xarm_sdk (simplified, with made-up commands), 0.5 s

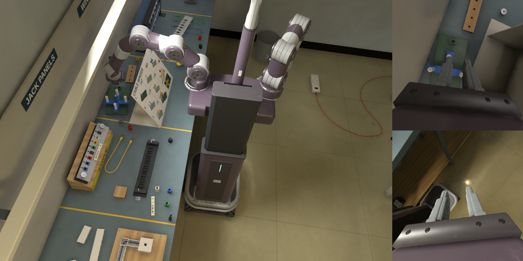R 304 -186 193, 34 37 -87, 73 -68 0, 36. L 147 651 194, 49 10 -87, 18 -98 -1, 24. Base. Camera -1091 140 1553, 57 1 -82, 11 -99 6
right.set_servo_cartesian([303.8, -185.7, 193.2, -179.7, -29.9, 46.7])
right.set_gripper_position(327)
left.set_servo_cartesian([146.7, 651.0, 193.7, -179.0, -30.1, 10.1])
left.set_gripper_position(221)
base.move(0.0, 0.0, 0.0)

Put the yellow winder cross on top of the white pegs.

right.set_servo_cartesian([303.8, -186.0, 193.2, -179.6, -29.9, 46.7])
left.set_servo_cartesian([253.1, 619.0, 267.7, -179.5, -31.2, 1.5])
left.set_gripper_position(286)
base.move(-0.2, -0.2, 0.0)
